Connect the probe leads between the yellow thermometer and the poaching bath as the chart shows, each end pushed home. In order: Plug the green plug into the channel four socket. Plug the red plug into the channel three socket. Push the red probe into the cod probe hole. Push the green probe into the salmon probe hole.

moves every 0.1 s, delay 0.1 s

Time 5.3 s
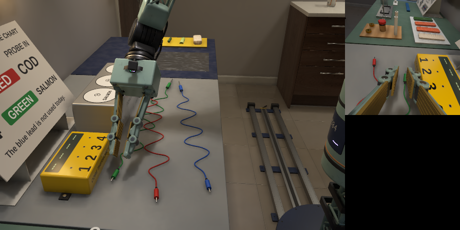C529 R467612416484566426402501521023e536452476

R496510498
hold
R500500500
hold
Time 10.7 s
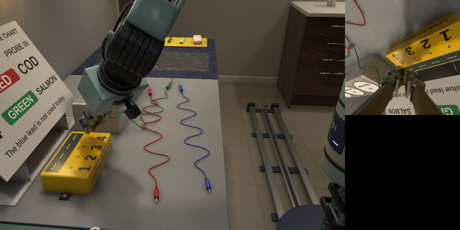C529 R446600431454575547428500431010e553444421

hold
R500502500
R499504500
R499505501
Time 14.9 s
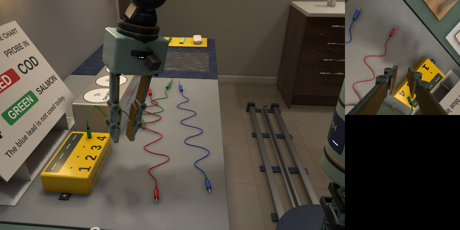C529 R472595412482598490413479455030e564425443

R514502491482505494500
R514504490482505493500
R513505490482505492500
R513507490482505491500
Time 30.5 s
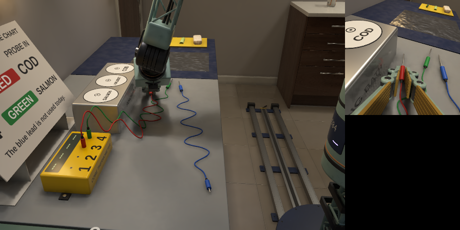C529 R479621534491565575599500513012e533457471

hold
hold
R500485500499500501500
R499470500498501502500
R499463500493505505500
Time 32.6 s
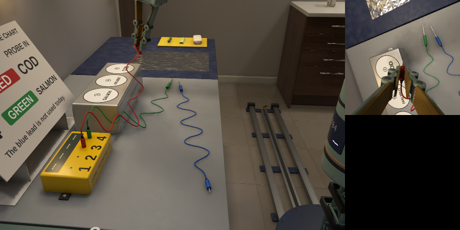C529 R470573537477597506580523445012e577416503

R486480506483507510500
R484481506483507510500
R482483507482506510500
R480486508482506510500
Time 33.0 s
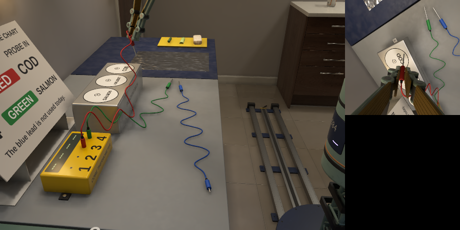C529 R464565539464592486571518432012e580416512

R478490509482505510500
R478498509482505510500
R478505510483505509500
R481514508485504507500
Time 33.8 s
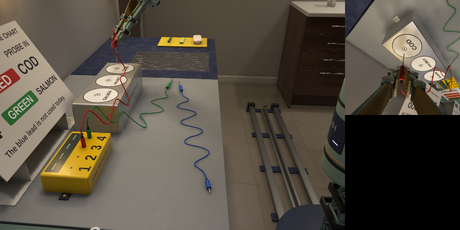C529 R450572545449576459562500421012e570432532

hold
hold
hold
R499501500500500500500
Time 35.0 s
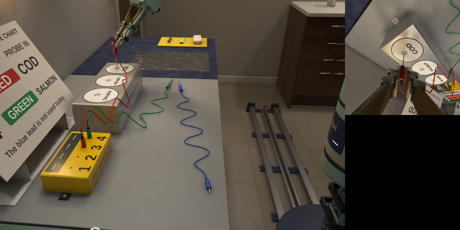C529 R450578545449576459562500421012e568434533

R500510500
R500512500
R500512500
R500512500
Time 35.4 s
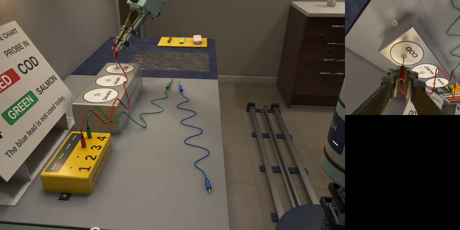C529 R450582545449576460562500421012e566437534

R500512500
R501514500
R500515500
R500517500
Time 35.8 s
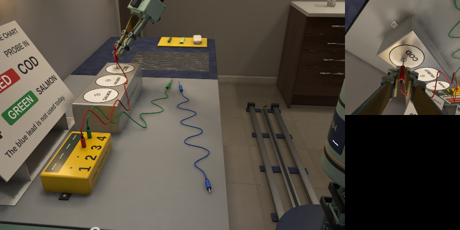C529 R450586545448575460561500421012e565439536

R499517500
R500513500
R500511500
R500510500
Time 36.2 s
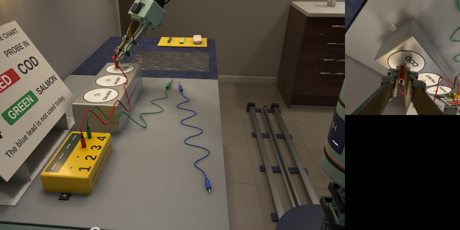C529 R450591545448575460561500421012e563442537

R500508500
R500508500
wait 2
R500504499
R500501499501500499518
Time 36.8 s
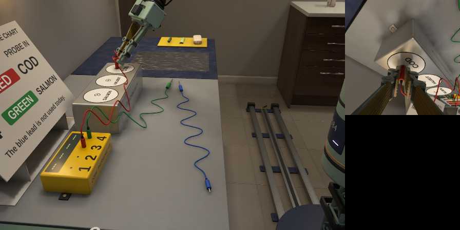C529 R450592545448575459561500421012e562442537

R500500500
R500500500
hold
hold
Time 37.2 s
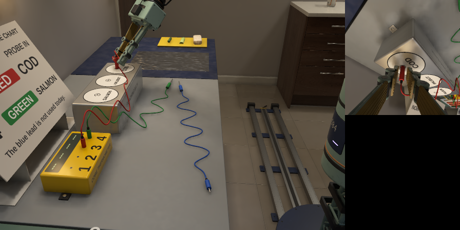C529 R450592545448575460561500421030e562442537

hold
hold
hold
R509491504
R519483508501500499500
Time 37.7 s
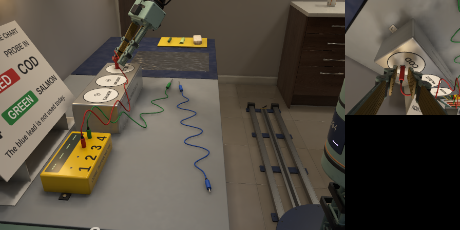C529 R453590546448576460561500421030e564440537

R527481509506499496500
R528489505511498492500
R525494501514497490500
R521497501515496489500
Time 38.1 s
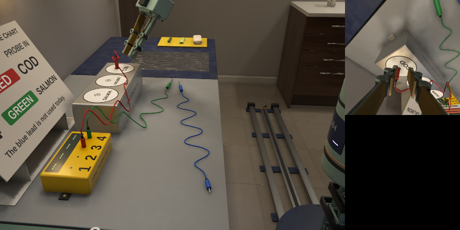C529 R463585548455584469563506423030e572430531

R518501500516495488500
R518503499516495488500
R518503499516495488500
R518505499516495488500
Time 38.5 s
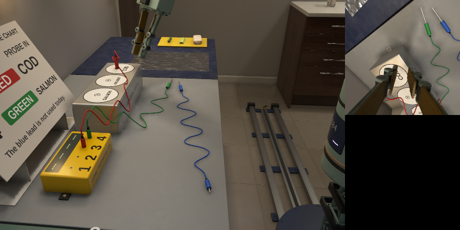C529 R471586548470594486570512430030e573425521

R517506498516495489500
R517507498516495489500
R516507498517495489500
R515508498517495489500
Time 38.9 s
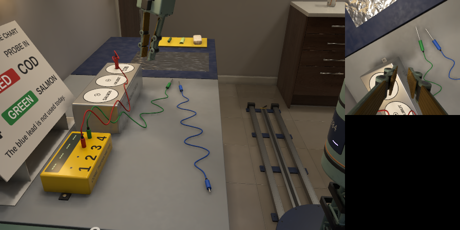C529 R479588548484598506577517439030e571423511

R515509499517495490500
R514510499517494490500
R513510498517494490500
R512511498517494490500
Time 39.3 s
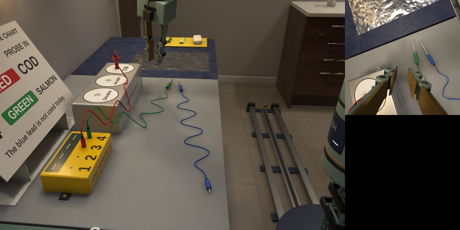C529 R485592547495596527585519450030e566424502

R512513499516494490500
R511513499516494489500
R509512500516494489500
R508513499516494489500
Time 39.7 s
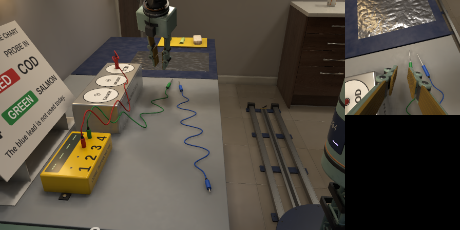C529 R490598547504588547591515463030e557430494

R509513500516494489500
R508514500515494488500
R507515500514495489500
R506516501514495490500
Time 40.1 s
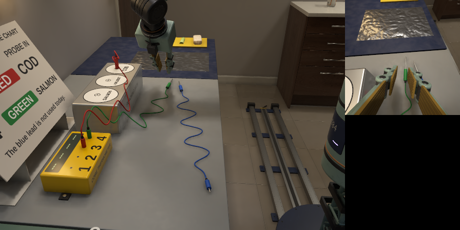C529 R494603548512576564596507473030e546440486

R505520502512496491500
R505523502508497493500
R504523503505499496500
R502519503
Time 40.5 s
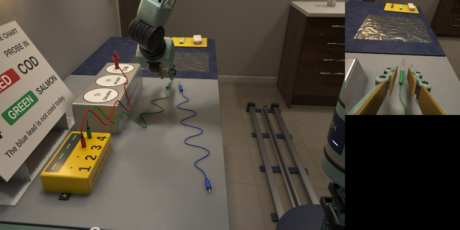C529 R496612549517566573597500478030e536452482

R500512501
hold
hold
hold
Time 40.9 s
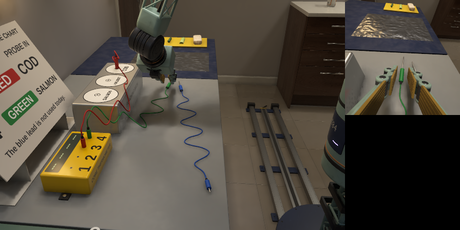C529 R496615549517565574597500478030e535455482

R501507502
R501513504
R500514504
R500509501
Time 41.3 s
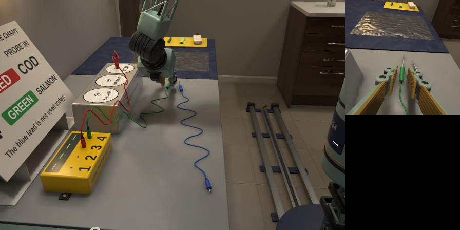C529 R496620550517565574597500477030e532458483

R500505500
hold
hold
R500500500499500500470
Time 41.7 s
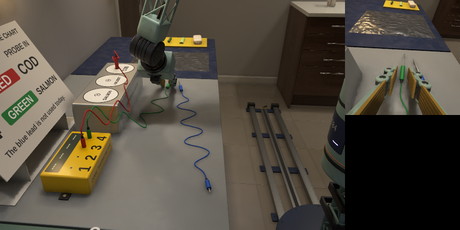C529 R496621550517565574597500478030e532459484

hold
R500500500500500500500
hold
hold
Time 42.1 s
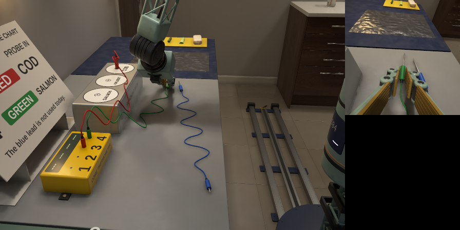C529 R496621550517566573597500478013e532459484

hold
hold
hold
R500486500
R500470499499500502500
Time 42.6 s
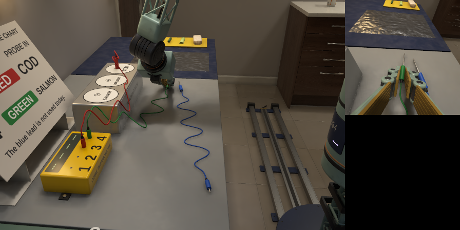C529 R496617550516566574598501478012e533457483

R501456496496502505500
R500451494493504508500
R500452491490505510500
R499456489487506511500
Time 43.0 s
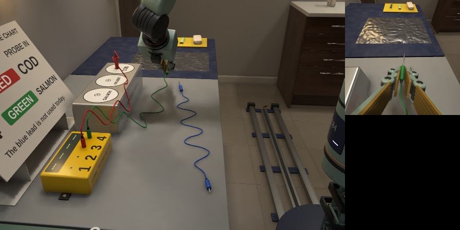C529 R496599547511573567596510474012e549437484

R498461486485506510500
R498462483484506510500
R497463480484505510500
R496464476483505510500
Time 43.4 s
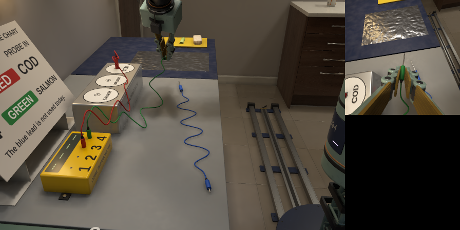C529 R495582540503587550591518463012e569419487

R495467472482504509500
R494469468482503509500
R492472463481502508500
R490475460480502507500
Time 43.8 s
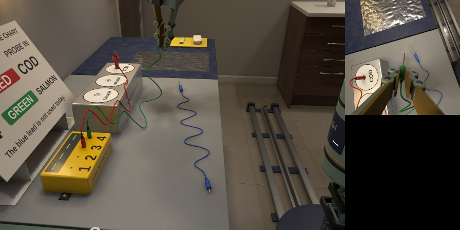C529 R493568526492596528587521455012e585408487

R488479459479501506500
R486482457479500506500
R482486456479500507500
R477488456479499508500
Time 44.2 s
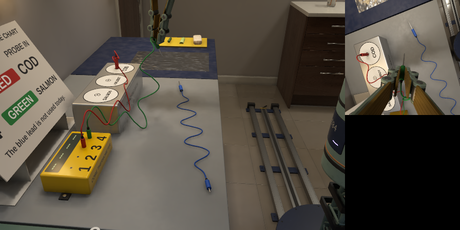C529 R487560508484599502584515448012e592404487

R472489459479499508500
R467490462479499509500
R462492467480500509500
R457494473480501510500
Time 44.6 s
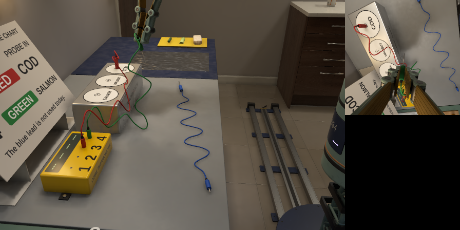C529 R474556491474594477583510445012e588406490

R452499480480501510500
R450504485480501510500
R451513491482502509500
R456521495485503508500
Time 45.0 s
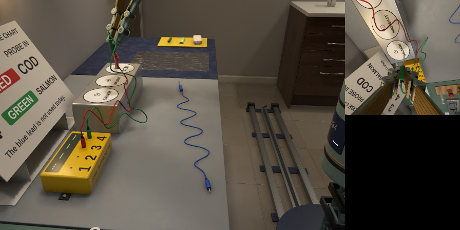C529 R453558484465582456581504442012e574417497

R468528498489503506500
R480530500493502503500
R489527501
R495523500499501501500
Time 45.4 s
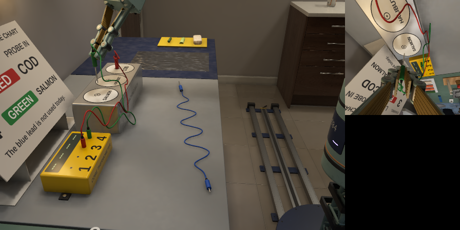C529 R443570484461576447580500440012e562428503

R499513500
R500504500500501500500
hold
hold
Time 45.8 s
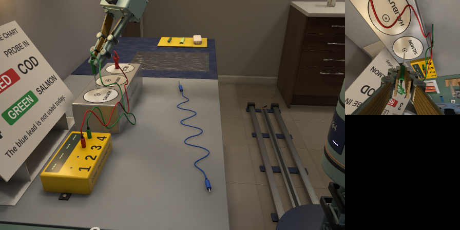C529 R443573484460575448580500439012e560429504

hold
hold
R500505500
R500509500
R499509500
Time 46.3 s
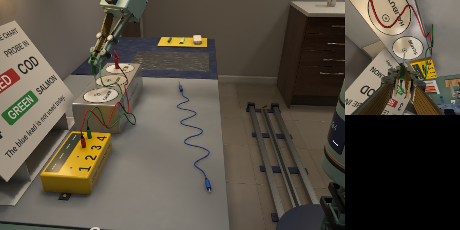C529 R443574484460575448580500440012e559430504

R500507500
R500507500
R500509500
R500510500
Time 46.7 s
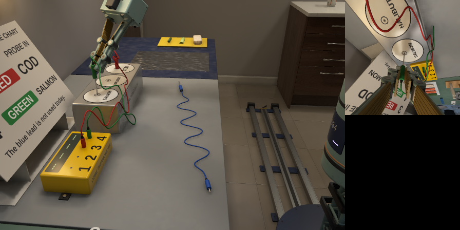C529 R443578484460575448580500440012e557432504

R500510500
R500511500
R500512500
R501513500
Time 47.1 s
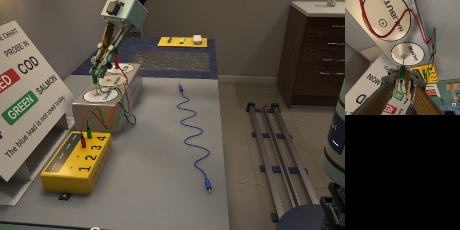C529 R443582484460575447580500440012e555435505

R501515500
R500517499
R500516499
R500516499
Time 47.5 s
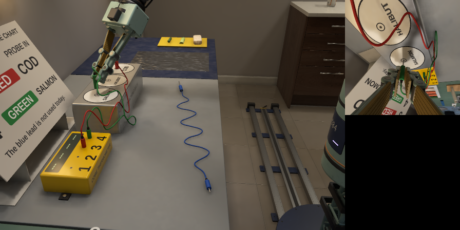C529 R443587484460575447580500440012e553437506

R500514499
R500513499
R500511499
R500508500
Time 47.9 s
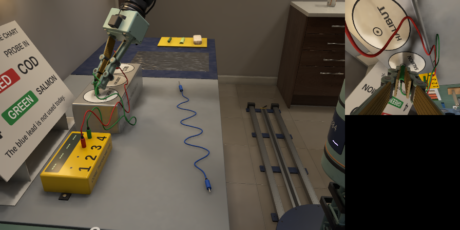C529 R443592484460575447580500440012e551439507

R500508500
hold
hold
R500504499
R500501499502500499518
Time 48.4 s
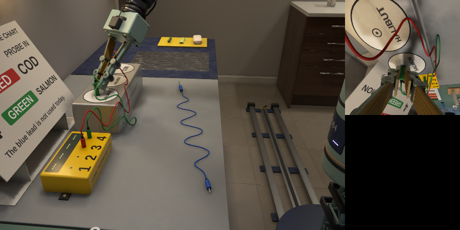C529 R443592484459574447580500440012e551440507

R500500499
R500500499501500499500
hold
R500498501
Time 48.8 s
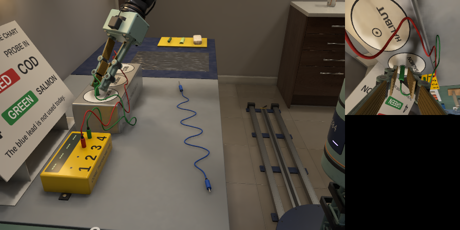C529 R443592484460575448580500440030e551439506

R505490507
R510480514
R515470519
R516466521500500500540
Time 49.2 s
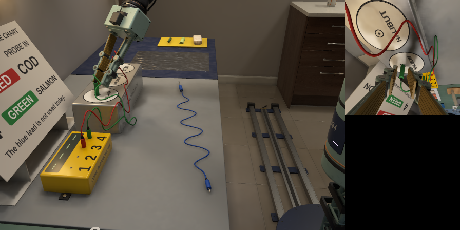C529 R446586488460575448579501439030e557434508

R517465521
R515466519
R512470516
R510474513
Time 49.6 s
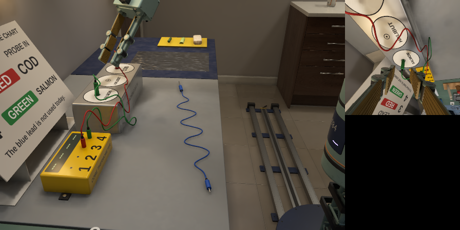C529 R453571496459575448579501439059e568425510

R507479511
R506485508
R503491504
hold
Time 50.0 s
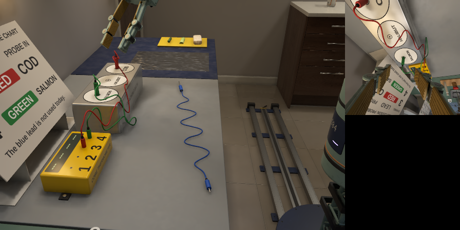C529 R456562501459575448579501439070e573421511

hold
hold
hold
hold
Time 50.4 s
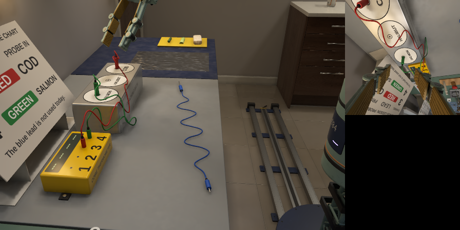C529 R456562501460575448580500439070e572421511

hold
hold
hold
hold
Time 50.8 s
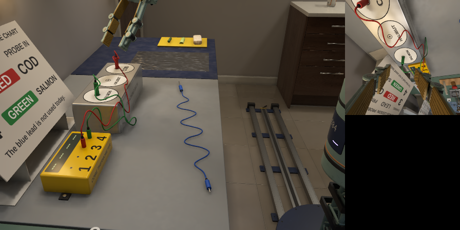C529 R456562501460575448580500439070e572421511

hold
hold
hold
hold
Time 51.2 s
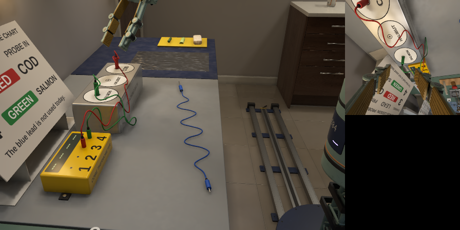C529 R456562501460575448580500439070e572421511

done
